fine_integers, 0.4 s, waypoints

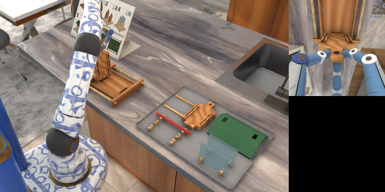R 508 308 1121, 0 1 -100, -89 45 0, 17, tips 0 -22 145, 17 10 146, -6 4 140. Base. Camera -276 -690 1941, 55 50 -67, 67 -74 0
50787,30804,112063,-16466,26681,43,1726,0,-2225,14515,1742,1032,14561,-614,413,13967,0,0,0

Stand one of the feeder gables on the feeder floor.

50745,30845,111811,-16511,26619,87,205,0,224,13179,-678,-1839,12162,289,-89,13465,20,-51,-1
